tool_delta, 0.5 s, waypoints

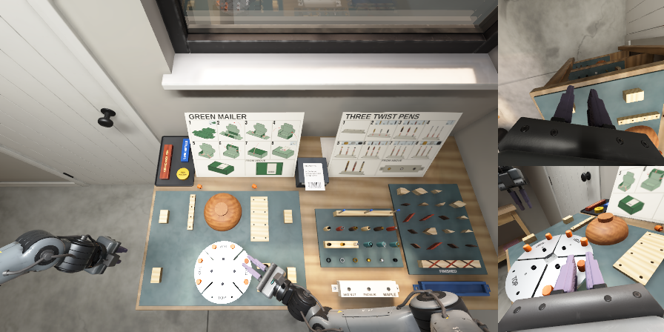R -2 866 -20, -77 31 55, 59 3 81, 19. L -431 821 4, 0 100 0, 40 0 92, 27. Base. Head 0 69. Camera 1812, 0 93 36, 100 0 0

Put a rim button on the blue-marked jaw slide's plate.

R514500496500500500508 L500500500
